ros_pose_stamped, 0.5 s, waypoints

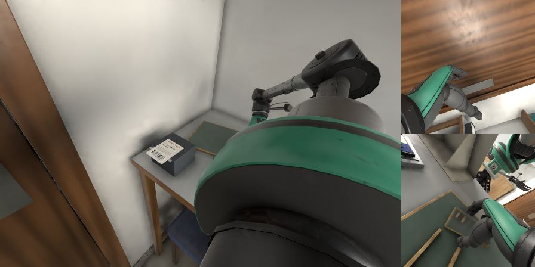R 109 -629 929, -4 12 -99, -34 93 13, 62, tips 15 6 124, 23 82 126, 6 83 125, -10 40 67, -21 39 59. L 346 220 1103, 21 -91 36, -98 -19 8, 96, tips 15 12 123, 21 -106 124, 4 -106 125, -13 -107 122, -28 -104 102. Base. Head -60 33. Camera 83 -77 1351, 37 -73 -58, -86 -50 8
right_pose: {position: {x: 0.1094, y: -0.6290, z: 0.9294}, orientation: {x: 0.176, y: -0.982, z: -0.063, w: 0.008}}
right_gripper: {position: 0.0619}
right_thumb: {thumb_x: 0.0148, thumb_y: 0.0057, thumb_z: 0.1240}
right_index: {index_x: 0.0235, index_y: 0.0822, index_z: 0.1255}
right_middle: {middle_x: 0.0059, middle_y: 0.0830, middle_z: 0.1254}
right_ring: {ring_x: -0.0099, ring_y: 0.0400, ring_z: 0.0665}
right_little: {little_x: -0.0211, little_y: 0.0395, little_z: 0.0593}
left_pose: {position: {x: 0.3458, y: 0.2205, z: 1.1033}, orientation: {x: 0.456, y: -0.334, z: 0.624, w: 0.540}}
left_gripper: {position: 0.0960}
left_thumb: {thumb_x: 0.0151, thumb_y: 0.0120, thumb_z: 0.1231}
left_index: {index_x: 0.0211, index_y: -0.1057, index_z: 0.1242}
left_middle: {middle_x: 0.0040, middle_y: -0.1062, middle_z: 0.1253}
left_ring: {ring_x: -0.0126, ring_y: -0.1069, ring_z: 0.1215}
left_little: {little_x: -0.0281, little_y: -0.1044, little_z: 0.1022}
base: {forward: 0.0000, left: 0.0000, turn_left: 0.000}
head: {pan: -1.048, tilt: 0.575}

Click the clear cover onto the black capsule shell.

right_pose: {position: {x: 0.1092, y: -0.6277, z: 0.9272}, orientation: {x: 0.176, y: -0.982, z: -0.069, w: 0.005}}
right_gripper: {position: 0.0401}
right_thumb: {thumb_x: 0.0161, thumb_y: 0.0327, thumb_z: 0.1216}
right_index: {index_x: 0.0226, index_y: 0.0714, index_z: 0.1241}
right_middle: {middle_x: 0.0059, middle_y: 0.0715, middle_z: 0.1234}
right_ring: {ring_x: -0.0099, ring_y: 0.0400, ring_z: 0.0634}
right_little: {little_x: -0.0211, little_y: 0.0395, little_z: 0.0563}
left_pose: {position: {x: 0.3458, y: 0.2203, z: 1.1036}, orientation: {x: 0.456, y: -0.334, z: 0.624, w: 0.540}}
base: {forward: 0.0001, left: 0.0000, turn_left: 0.000}
head: {pan: -1.045, tilt: 0.575}
